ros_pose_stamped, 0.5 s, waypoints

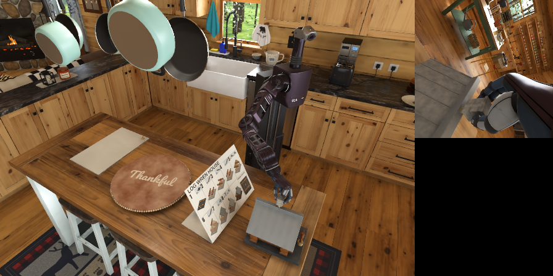R 571 -481 1175, 27 -32 -91, 83 56 5, 22, tips 13 23 105, 20 57 105, 5 57 105, -8 36 47, -18 35 43. Base. Camera 1117 -1106 2043, -73 37 -58, 46 89 -1
pose: {position: {x: 0.5712, y: -0.4813, z: 1.1746}, orientation: {x: 0.462, y: 0.860, z: -0.080, w: 0.202}}
gripper: {position: 0.0216}
thumb: {thumb_x: 0.0126, thumb_y: 0.0230, thumb_z: 0.1045}
index: {index_x: 0.0200, index_y: 0.0569, index_z: 0.1053}
middle: {middle_x: 0.0052, middle_y: 0.0575, middle_z: 0.1055}
ring: {ring_x: -0.0084, ring_y: 0.0364, ring_z: 0.0466}
little: {little_x: -0.0185, little_y: 0.0352, little_z: 0.0426}
base: {forward: 0.0000, left: 0.0000, turn_left: 0.000}

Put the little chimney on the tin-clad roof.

pose: {position: {x: 0.5708, y: -0.4815, z: 1.1680}, orientation: {x: 0.465, y: 0.855, z: -0.080, w: 0.215}}
gripper: {position: 0.0069}
thumb: {thumb_x: 0.0135, thumb_y: 0.0358, thumb_z: 0.1009}
index: {index_x: 0.0191, index_y: 0.0503, index_z: 0.1036}
middle: {middle_x: 0.0051, middle_y: 0.0523, middle_z: 0.1040}
ring: {ring_x: -0.0085, ring_y: 0.0356, ring_z: 0.0470}
little: {little_x: -0.0180, little_y: 0.0345, little_z: 0.0433}
